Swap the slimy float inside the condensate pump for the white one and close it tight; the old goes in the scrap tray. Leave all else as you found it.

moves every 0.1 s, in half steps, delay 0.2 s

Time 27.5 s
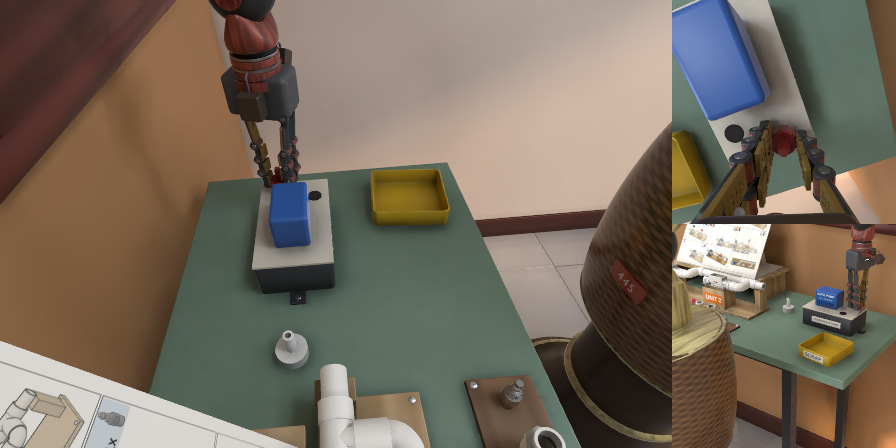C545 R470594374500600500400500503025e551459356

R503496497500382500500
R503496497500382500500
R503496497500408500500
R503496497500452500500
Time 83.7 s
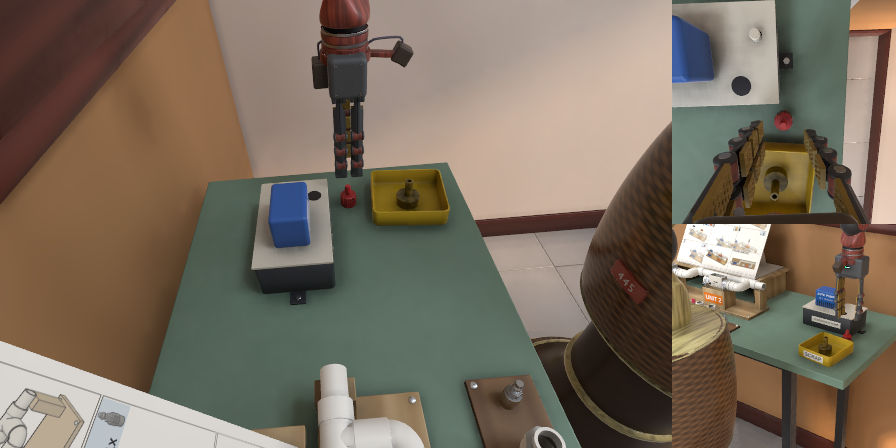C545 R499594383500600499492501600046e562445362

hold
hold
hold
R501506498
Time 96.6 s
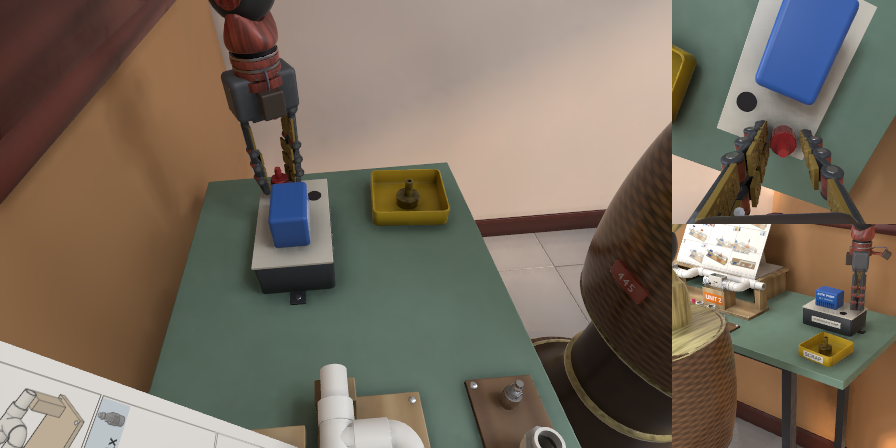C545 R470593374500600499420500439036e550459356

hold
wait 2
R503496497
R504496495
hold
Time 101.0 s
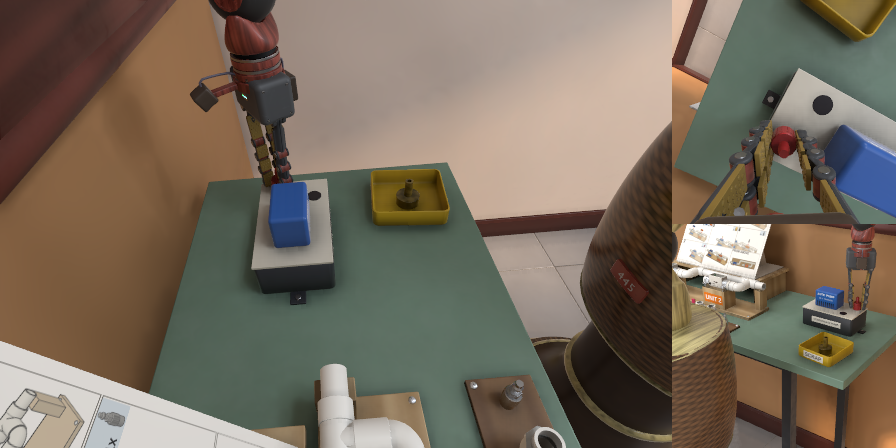C545 R471594374500600500538500408025e551459356

R501498496500526500500
hold
hold
R501496498500500500500
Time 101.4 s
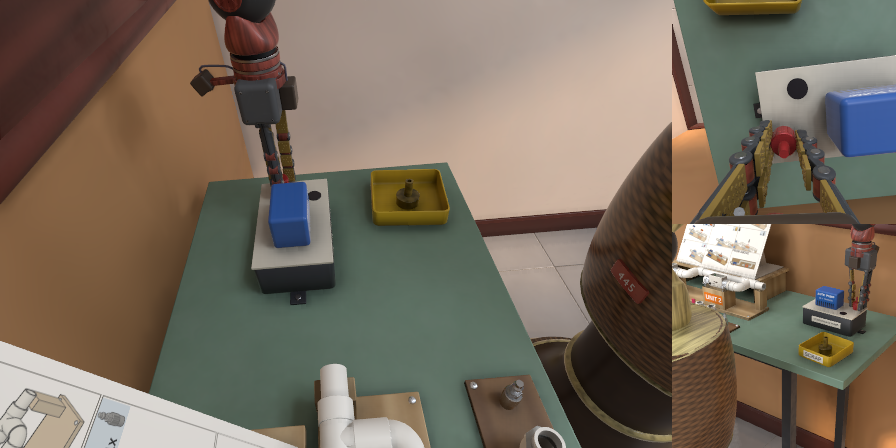C545 R471594374500600500498500400025e551459356

hold
hold
hold
R503496500500500500500
hold
hold
hold
R501496498500500500511
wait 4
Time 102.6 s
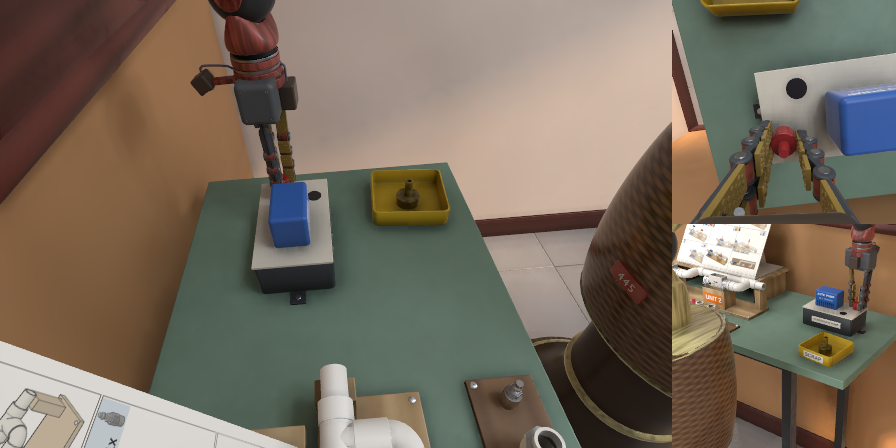C545 R471594374500600500498500400025e551459356

R504496498
R504496498500498500500
R503496497500468500500
R501498496500426500500
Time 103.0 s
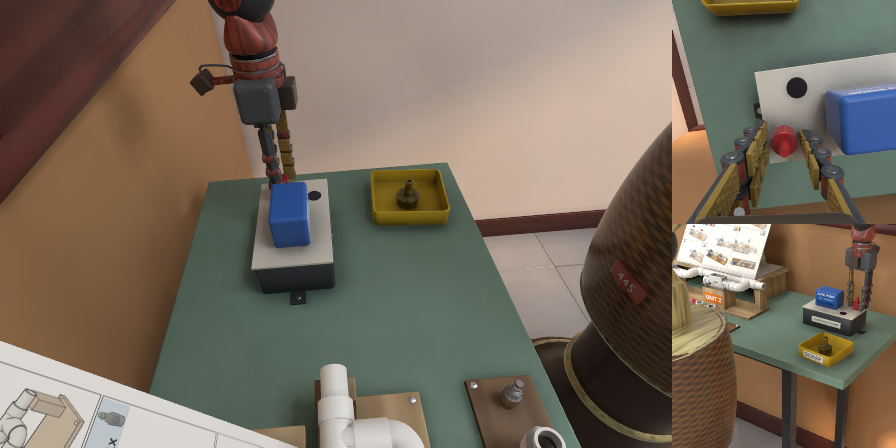C545 R471594374500600500498500400036e551459356

R501498496500398500500
R503496497500388500500
R503496500500384500500
R503496500500382500500
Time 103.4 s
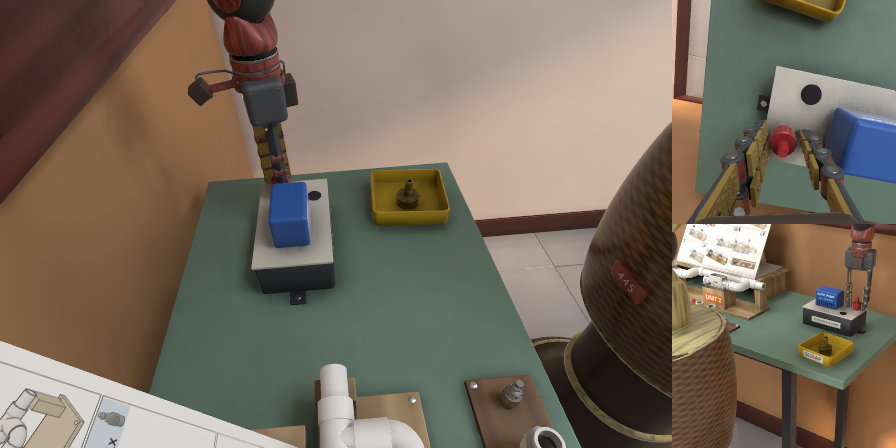C545 R471594374501600500549500413036e550459356

R503496500500382500500
R501496498500382500500
R503496497500382500500
R504496498500382500500
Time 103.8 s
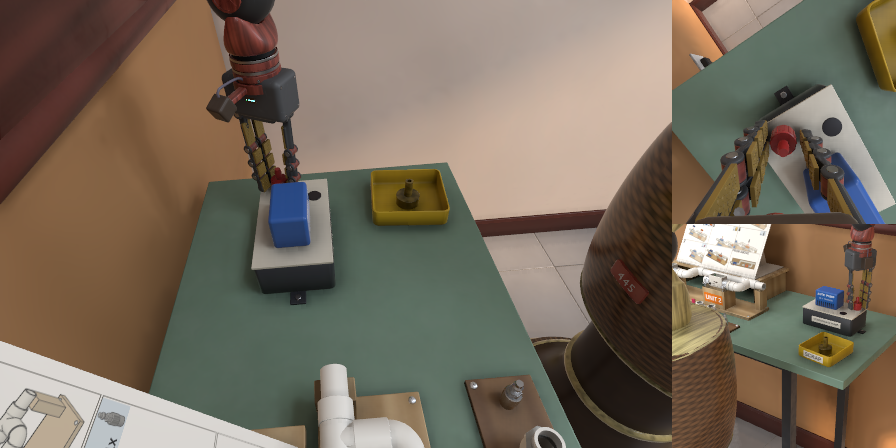C545 R471594374500600500597500477036e551459356

R504496498500382500500
R503496500500382500500
R501496498501382498500
R501496498501382498500
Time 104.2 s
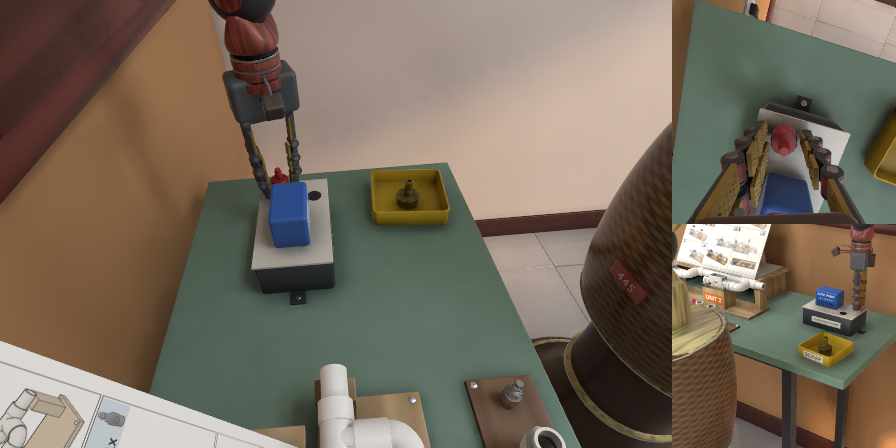C545 R471594374500600500582500557036e551459356

R503498497500382500500
R504496498500382500500
R503496500500382500500
R503496500500382500500
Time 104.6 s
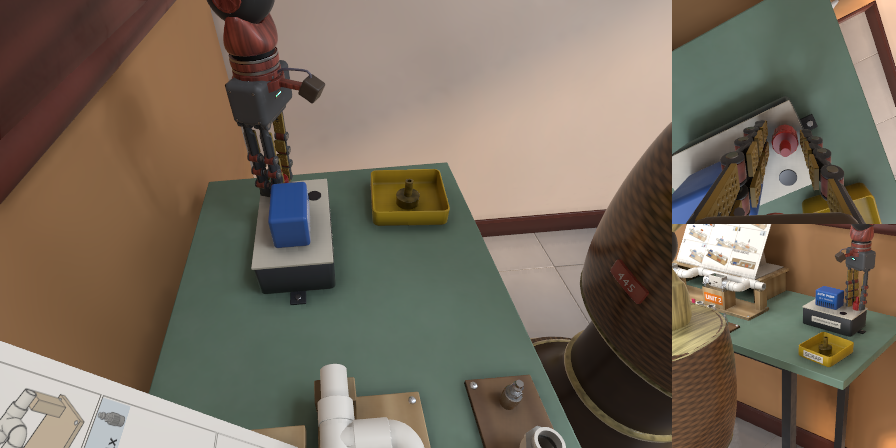C545 R471594374500600500513500599036e551459356

R501496498500384500500
R503496497500384500500
R503496497500382500500
R504496498500382500500
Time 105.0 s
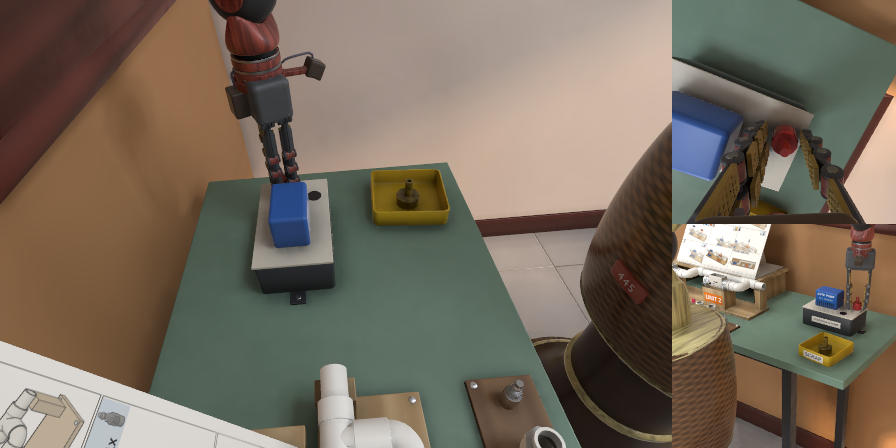C545 R471594374500600500436500577036e551459356

R501496498500382500500
R501496498502382501500
R501496498502382501500
R504494498500382500500
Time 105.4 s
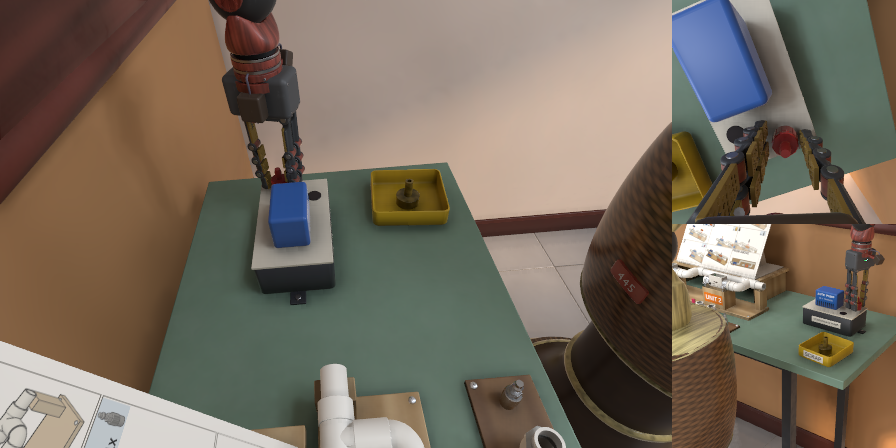C545 R471594374500600500400500503036e551459356

R504494498500408500500
R501496498500452500500
hold
hold
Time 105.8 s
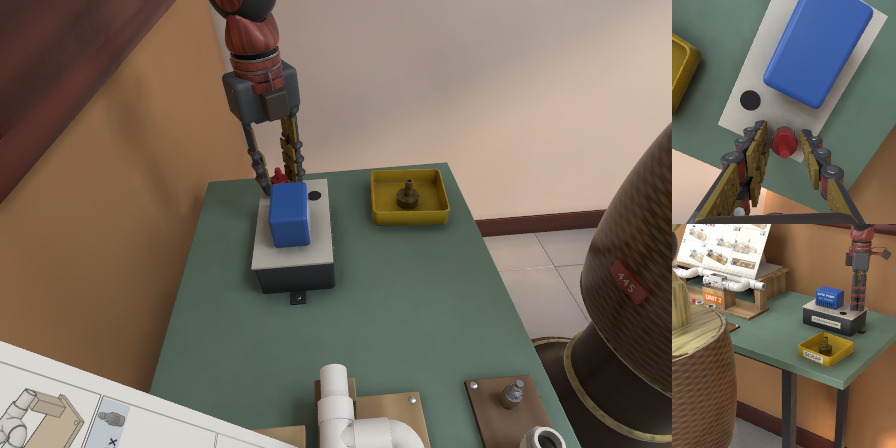C545 R471594374500600500422500437036e551459356

hold
R504496498500500500463
hold
hold
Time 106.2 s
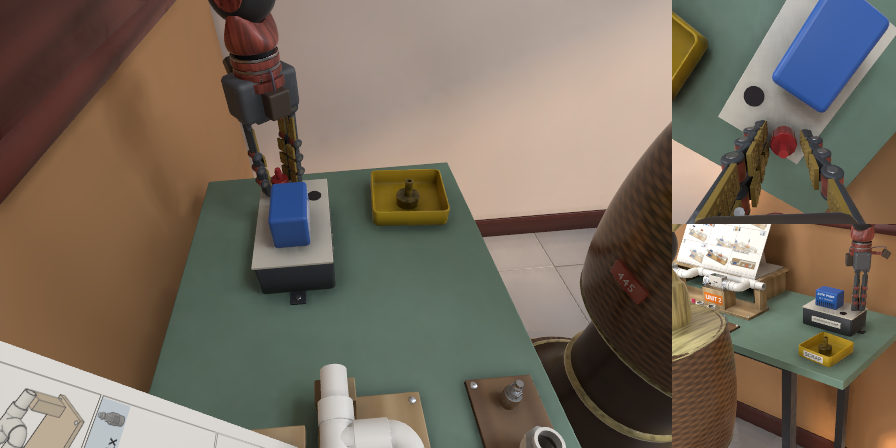C545 R471594374500600500424500435036e551459356

R501496498
hold
hold
hold
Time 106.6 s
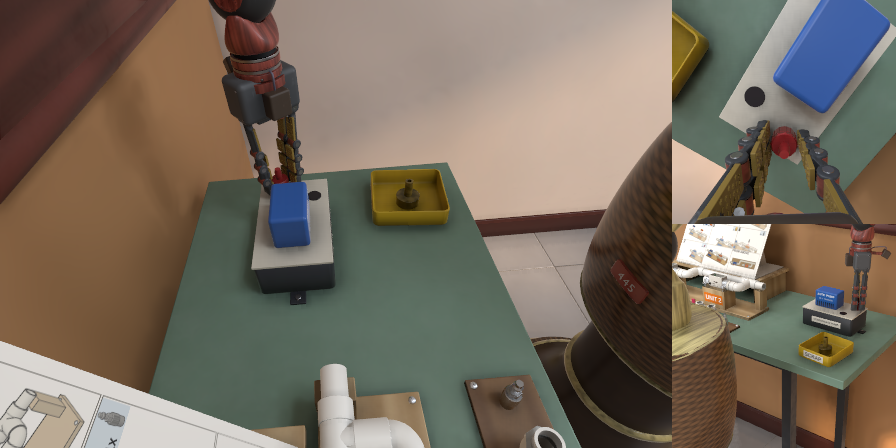C545 R471594374500600500424500435026e551459356

hold
hold
hold
R501496498500524500500
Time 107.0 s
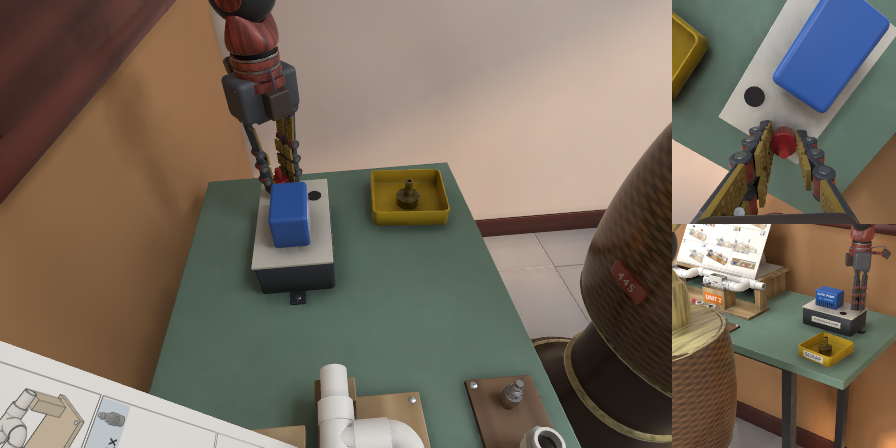C545 R471594374500600500424500435025e551459356

R501496498502570501500
R501496498502604501500
R503496500500616500500
R503496500500618500500
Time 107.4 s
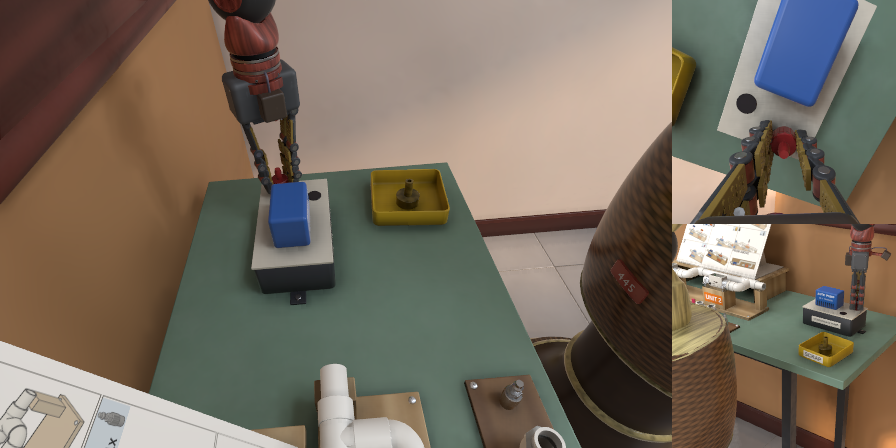C545 R471594374500600500404500472025e551459356

R503496500502618501500
R504496498502618501500
R506496500500618500500
R506496500502618501500
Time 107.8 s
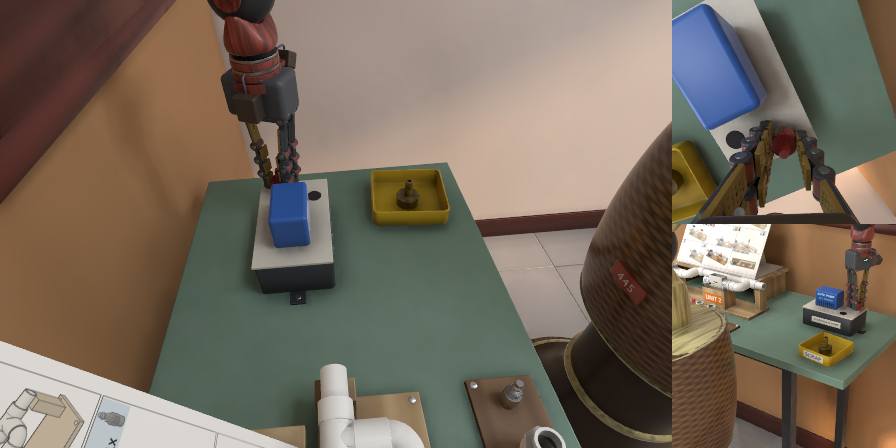C545 R470594374500600500414500552025e551459356

R507496498502618501500
R507496498502618501500
R507496498502618501500
R507496498502618501500
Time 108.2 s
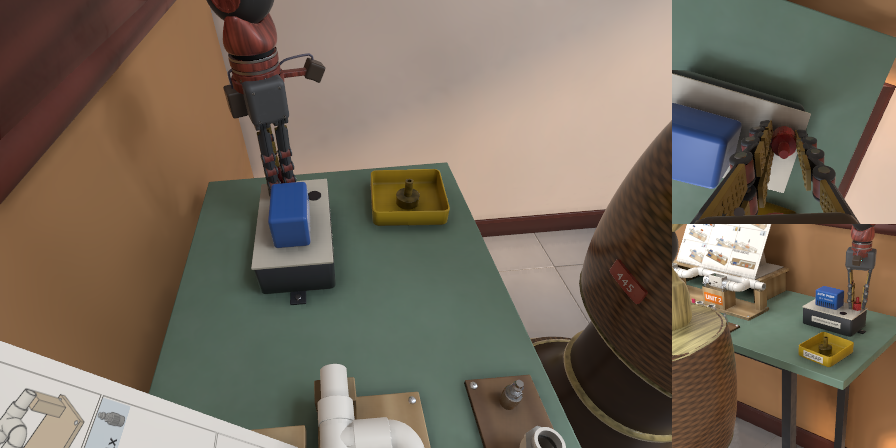C545 R470594374500600500481500598025e551459356

R507496495500618500500
R507496495501618498500
R507498495501618498500
R507498495500618500500
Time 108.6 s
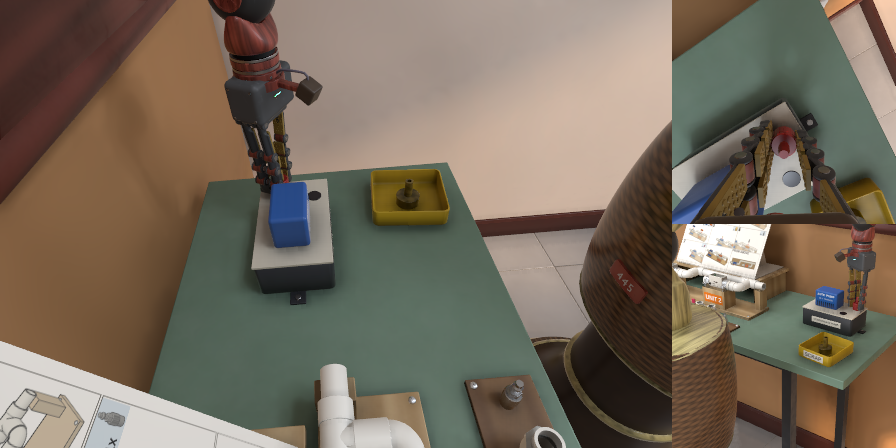C545 R470594375500600500560500580025e551460356

R505498494500618500500
R505498494500618500500
R505498494500618500500
R504498493500618500500
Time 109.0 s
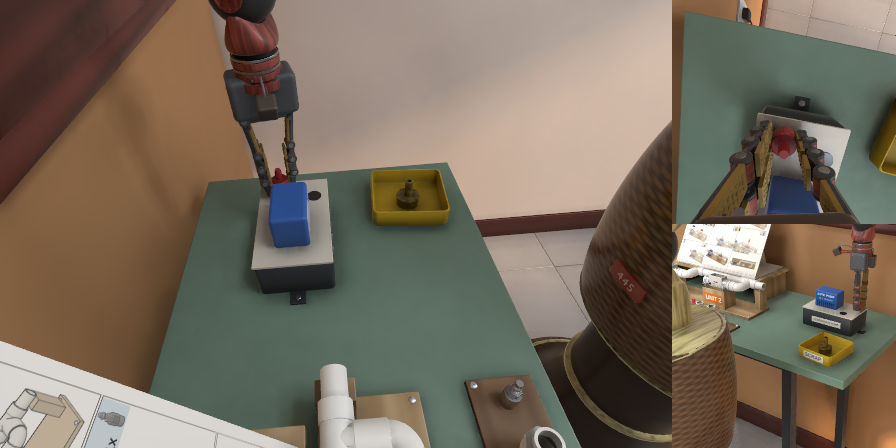C545 R471594375500600500600500509025e551460356

R504498493500618500500
R502498494500618500500
R502498494500616500500
R502498494500616500500
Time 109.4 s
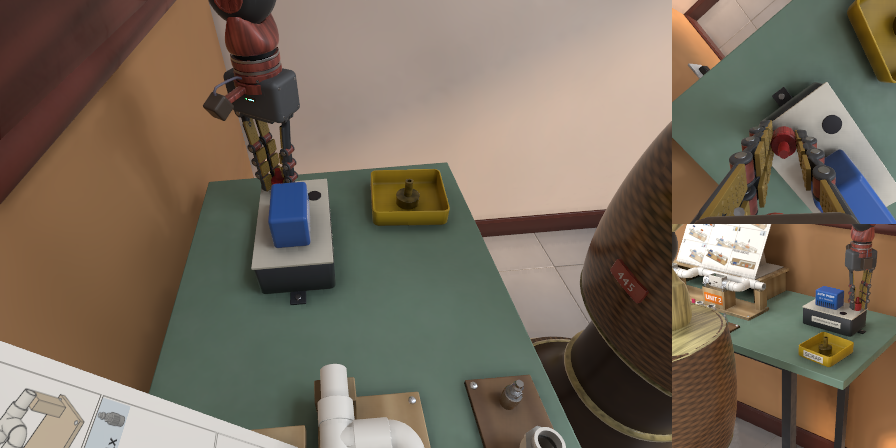C545 R471594375500600500574500432025e551460356

R501498496499618502500
R501498496499594502500
R501498496500550500500
hold
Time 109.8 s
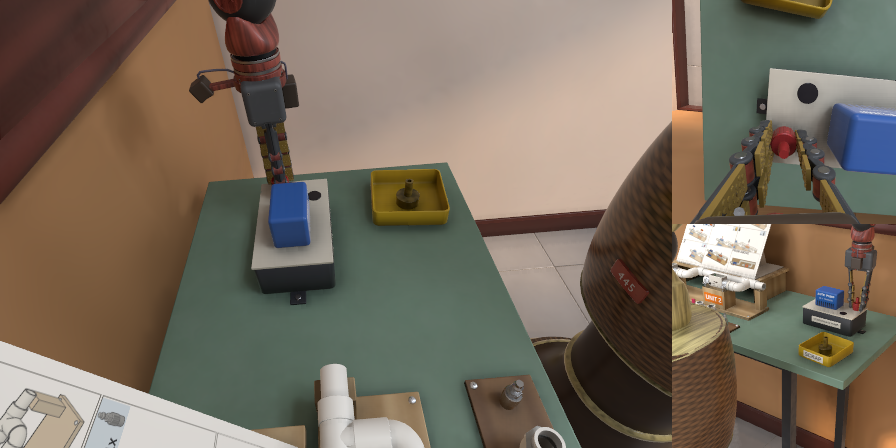C545 R471594374500600500505500400025e551460356

hold
hold
R501498496500498500511
hold
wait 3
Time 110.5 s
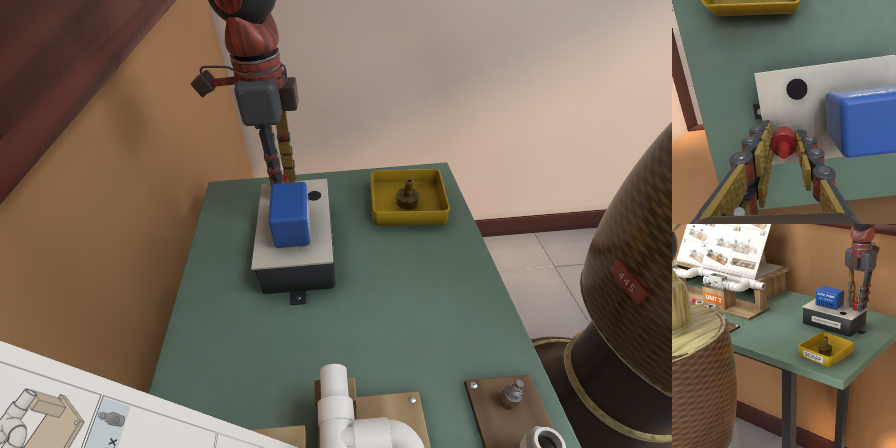C545 R471594374501600500499500400025e551460356

hold
hold
hold
R503494500499476502500
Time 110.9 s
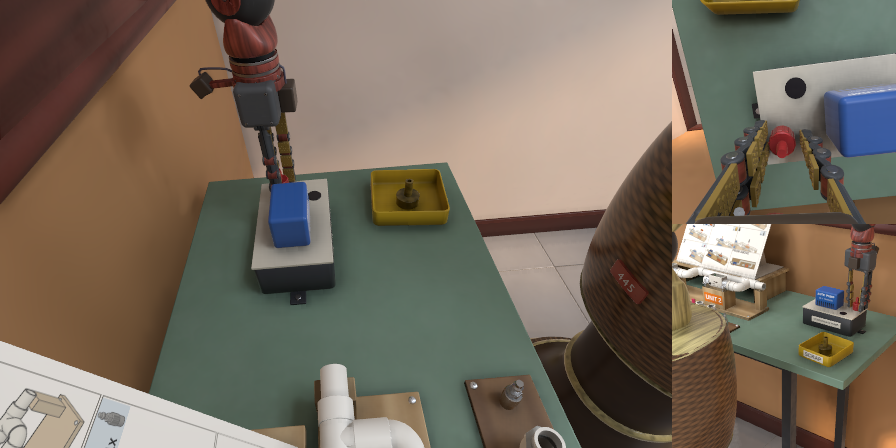C545 R471594374501600500499500400036e551460356

R503496500500436500500
R501496498500404500500
R503496497500390500500
R501496498500390500500
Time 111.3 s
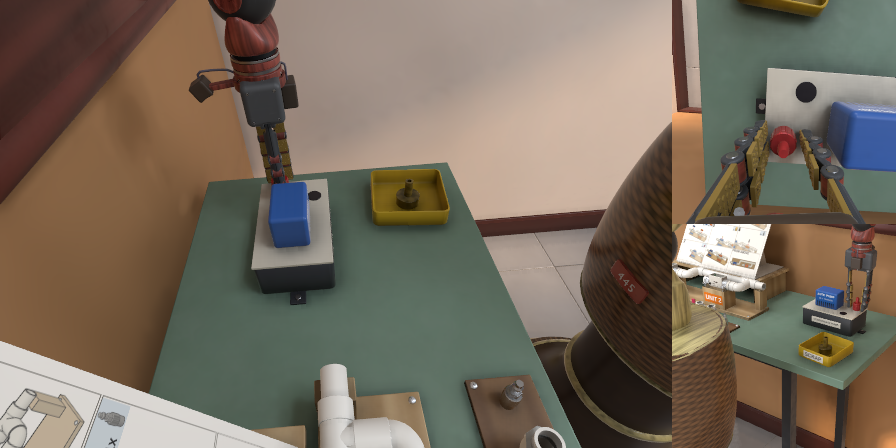C545 R471594374501600500536499407036e551460356

R504496498500390500500
R504496498500390500500
R503496500500390500500
R501496498500390500500
